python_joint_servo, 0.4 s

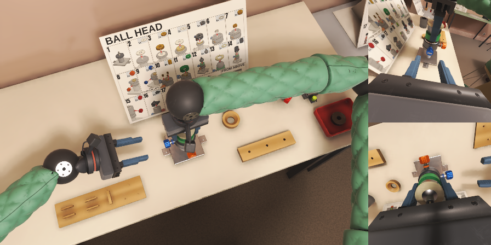R joints 94 30 -80 121 98 -98 -94, 588 17 119, 0 0 -100, -9 100 0, 53. L joints 92 73 -96 132 142 -30 120, 578 148 107, 9 -93 -35, -100 -9 0, 45. Torso joints 468. Camera 295 99 950, 36 -10 -93, -26 -97 0
right.servo_j([1.635, 0.521, -1.402, 2.103, 1.716, -1.710, -1.639])
right.gripper.move(0.053)
left.servo_j([1.604, 1.273, -1.683, 2.304, 2.471, -0.520, 2.093])
left.gripper.move(0.045)
torso.move(0.468)

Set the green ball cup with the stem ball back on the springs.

right.servo_j([1.634, 0.521, -1.402, 2.103, 1.715, -1.710, -1.638])
right.gripper.move(0.070)
